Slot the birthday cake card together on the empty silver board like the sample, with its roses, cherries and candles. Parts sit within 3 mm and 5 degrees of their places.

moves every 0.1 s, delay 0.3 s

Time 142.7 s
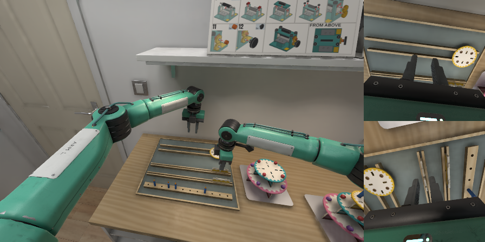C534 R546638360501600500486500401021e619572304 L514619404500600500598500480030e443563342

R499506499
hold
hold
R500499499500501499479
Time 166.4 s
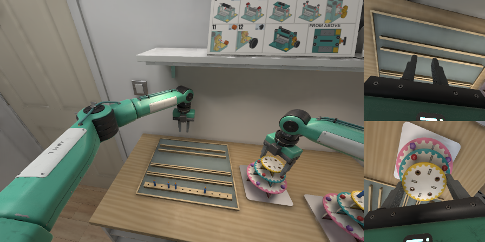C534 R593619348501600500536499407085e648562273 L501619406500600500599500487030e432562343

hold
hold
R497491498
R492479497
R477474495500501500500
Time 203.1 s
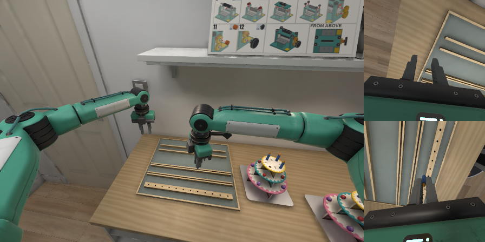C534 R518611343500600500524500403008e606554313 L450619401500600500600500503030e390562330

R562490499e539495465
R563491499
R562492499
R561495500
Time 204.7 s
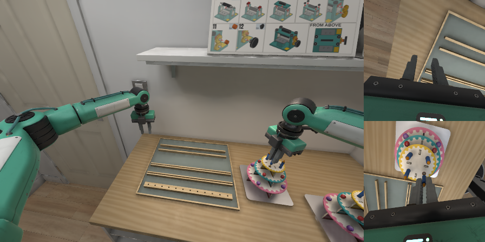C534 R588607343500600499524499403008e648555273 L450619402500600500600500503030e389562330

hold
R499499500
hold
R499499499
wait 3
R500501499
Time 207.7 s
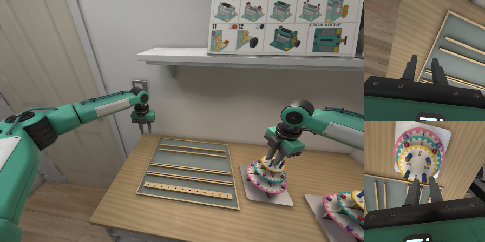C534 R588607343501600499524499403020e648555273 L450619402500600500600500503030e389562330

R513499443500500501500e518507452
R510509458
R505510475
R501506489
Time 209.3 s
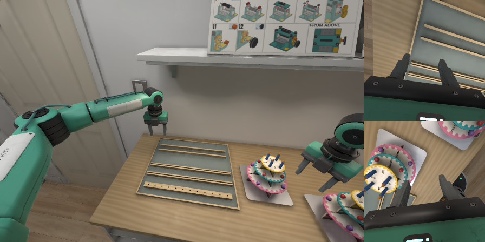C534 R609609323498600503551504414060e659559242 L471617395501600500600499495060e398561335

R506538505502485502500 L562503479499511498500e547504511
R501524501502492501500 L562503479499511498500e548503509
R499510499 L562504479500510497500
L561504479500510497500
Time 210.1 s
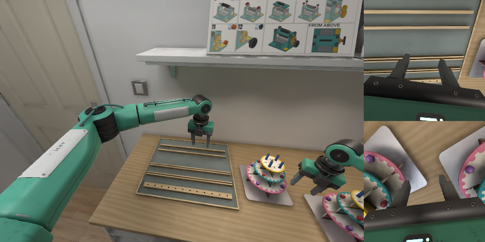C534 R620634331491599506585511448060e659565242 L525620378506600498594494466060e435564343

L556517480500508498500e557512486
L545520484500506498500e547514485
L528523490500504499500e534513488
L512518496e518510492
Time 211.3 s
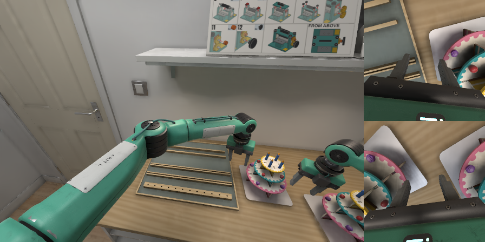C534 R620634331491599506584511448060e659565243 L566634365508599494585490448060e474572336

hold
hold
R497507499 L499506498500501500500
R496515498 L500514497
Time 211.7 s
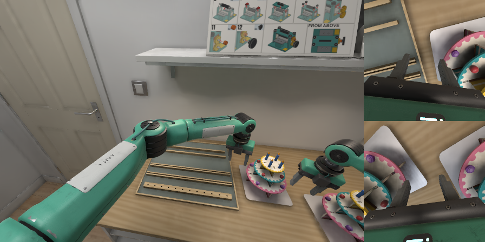C534 R620634331491599506584511448060e659565243 L566634365508599495585490448060e473572336

R497517498 L500517497
R499514499 L500514498
R497508499 L500507498
R495502500 L501501497
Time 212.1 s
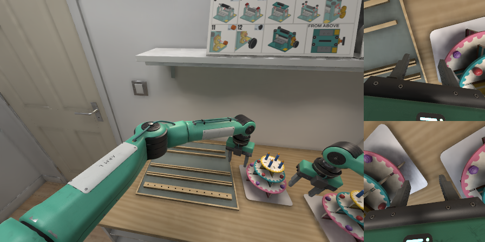C534 R619638331491599506584511448060e659566243 L566637365508600494584490447060e474574335

R495499501 L502499496
R496498502 L502499497
R496498502 L502499497
R495499502 L503499497
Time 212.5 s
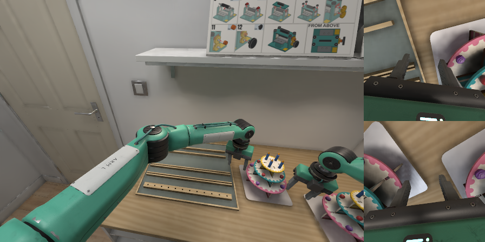C534 R618642331491599506584511448060e658567244 L567641364508600494584490447060e475577335

R495499502500500500500 L503499496
R494499502 L504499495
hold
hold
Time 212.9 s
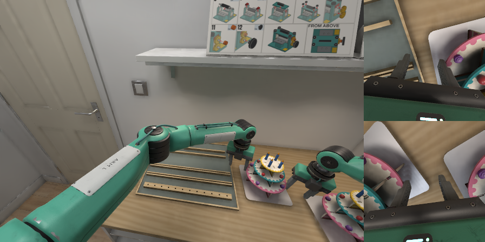C534 R618642332491599505584510447058e658567245 L568641364508600495584490447059e476577334

hold
R495498501
L503498495
R496498502 L504498495
R497498502
R498497502 L505498495
R498498502501499500500 L506498494499499498500
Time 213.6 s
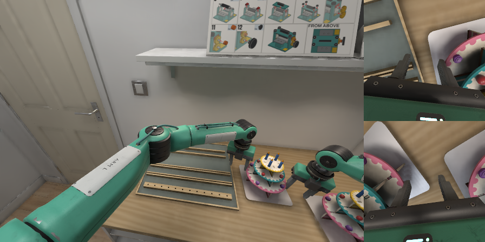C534 R618642332492600505584510447057e658567246 L568641364507600495584491447058e476576334

R497498501
R495498501501499501500
R495497501
hold
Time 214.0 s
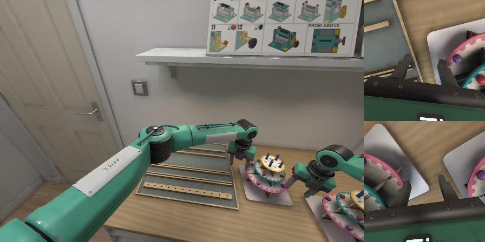C534 R619642332492600505584509447057e658567246 L568641364508600495585491448058e477577334

L503498495500501499500
R495498501
R495499501 L503499495
R495500501 L503500495
R495500501 L503501495
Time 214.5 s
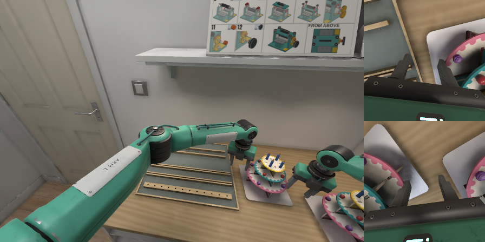C534 R619642332492600505585510448057e658567245 L568641364508600495585491448058e477577334

R494501501 L503501495
R495501501 L503501495
R495500501
hold
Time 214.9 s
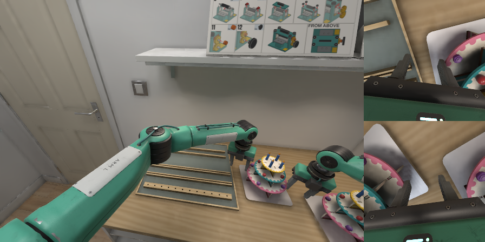C534 R619642332492600505585510448057e658567246 L569642364508600495585491447058e477577334

hold
R498499499 L500499497
R501498498 L497498498
R502497496 L495497500
R503493496 L494494501
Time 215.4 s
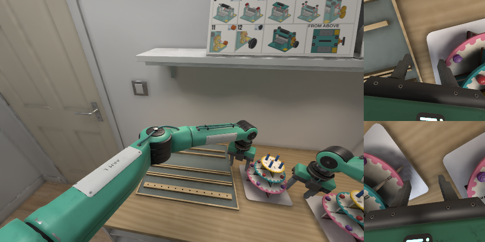C534 R619643332491599505585510448057e658567246 L569642364508600495585491448058e477577334

R502482497 L495485501
R500470497500502500500 L497474499e499486502
R496455494500509500500 L493462498e494478505
R492445488500515500500 L486454496e485476507
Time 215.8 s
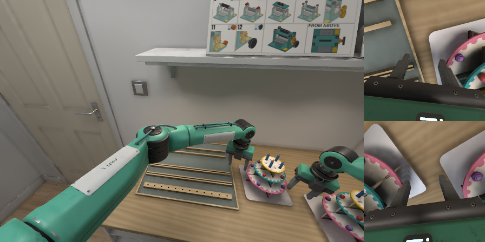C534 R620641331491599506585511448060e659567243 L567641364508600495584490447060e475577334

R485443478500518500500 L475454493e473479510
R481450471499519500500e500496491 L467461491e467481511
R483461475499515500500 L471471492
R489470485500509500500 L481476495
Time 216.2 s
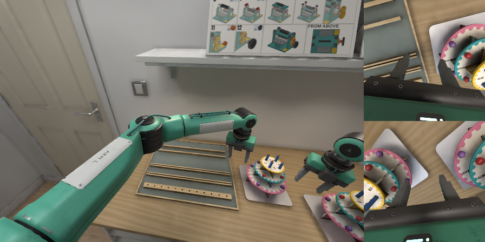C534 R618622328492599507576511436060e659564239 L563625363509599495584490447060e470570337

R496484493499504500500e499492499 L492488497
R499494497 L497496499
hold
hold
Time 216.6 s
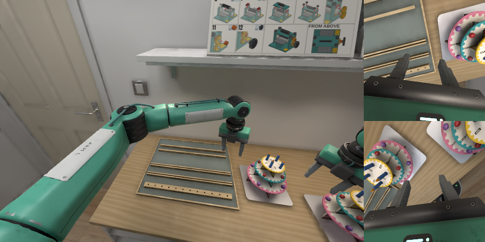C534 R613606319494599509562511423060e661561233 L553612361509599495584490447060e458562341

hold
hold
R498499499
hold
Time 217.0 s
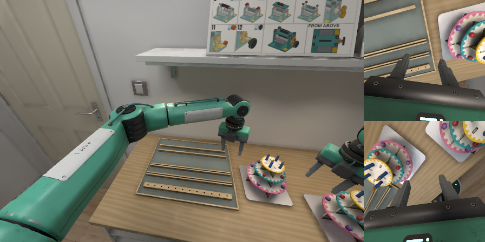C534 R613605319494599508562510422060e660559233 L553612361509599495584490447060e457561341

hold
hold
hold
hold
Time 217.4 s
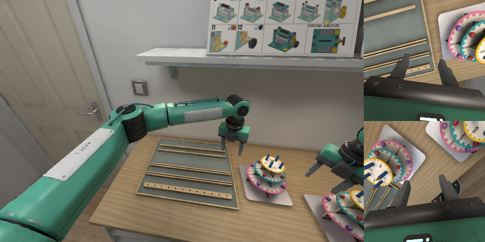C534 R613605319494599508562510422060e660559233 L553612361509599495584490447060e457561341

hold
hold
hold
hold
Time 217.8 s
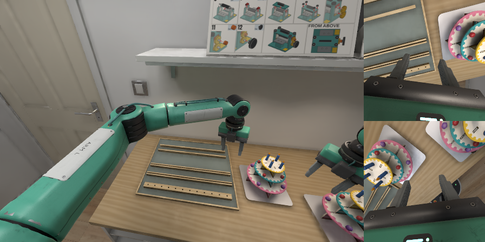C534 R613605319494599508562510422060e660559233 L553612361509599495584490447060e457561341

done
